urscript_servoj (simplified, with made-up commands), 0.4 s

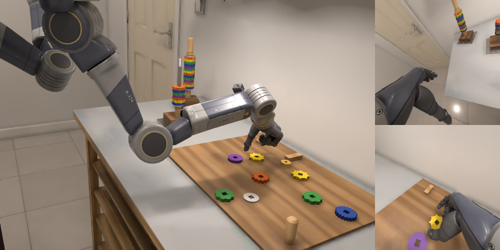R joints 67 36 -24 68 42 -70 -10, 488 -546 56, 18 32 -93, 87 -50 0, 38, tips 15 10 125, 15 84 125, 6 43 74, -10 40 66, -21 39 59. L joints -53 62 61 113 -45 -97 -37, 489 162 240, 0 0 -100, -100 0 0, 96, tips 15 12 123, 21 -106 124, 4 -106 125, -13 -107 122, -28 -104 102. Torso joints 560. Base. Camera -504 -727 501, 86 36 -37, 40 -91 5
right: servoj([1.1777, 0.6323, -0.4168, 1.1866, 0.7295, -1.2158, -0.1727])
right: rq_move(153)
right: set_thumb([0.015, 0.010, 0.125])
right: set_index([0.015, 0.084, 0.125])
right: set_middle([0.006, 0.043, 0.074])
right: set_ring([-0.010, 0.040, 0.066])
right: set_little([-0.021, 0.039, 0.059])
left: servoj([-0.9297, 1.0754, 1.0666, 1.9778, -0.7811, -1.6950, -0.6382])
left: rq_move(0)
left: set_thumb([0.015, 0.012, 0.123])
left: set_index([0.021, -0.106, 0.124])
left: set_middle([0.004, -0.106, 0.125])
left: set_ring([-0.013, -0.107, 0.122])
left: set_little([-0.028, -0.104, 0.102])
set_torso([0.560])
set_base([0.000, 0.000, 0.0000])

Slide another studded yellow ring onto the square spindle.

right: servoj([1.1895, 0.6512, -0.4040, 1.1341, 0.7608, -1.2050, -0.2369])
right: rq_move(152)
right: set_thumb([0.015, 0.011, 0.124])
right: set_little([-0.021, 0.039, 0.060])
set_base([0.000, 0.000, -0.0003])
